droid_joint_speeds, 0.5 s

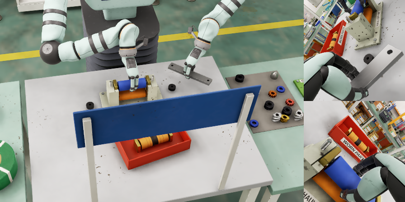R joints 58 27 -55 118 74 -137 125, 442 -32 86, 0 -6 -100, 100 1 0, 31, tips 13 16 104, 17 59 105, 4 60 106. L joints 106 80 -129 132 35 -23 73, 396 210 62, 0 0 -100, -71 70 0, 25, tips 13 -17 104, 17 -54 106, 4 -55 105. Torso joints 242. Base. Camera 1574 -274 1263, -65 19 -74, 22 97 5

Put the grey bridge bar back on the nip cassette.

[-0.04, 0.00, -0.04, -0.03, -0.12, 0.11, -0.07, 0.81, 0.000, 0.000, 0.000, 0.000, 0.000, 0.000, 0.000, 0.000, 0.000, 0.00, 0.00, 0.00, 0.00, 0.00, 0.00, 0.00, 0.87, 0.000, 0.000, 0.000, 0.000, 0.000, 0.000, 0.000, 0.000, 0.000, 0.000, 0.000, 0.000, 0.000]
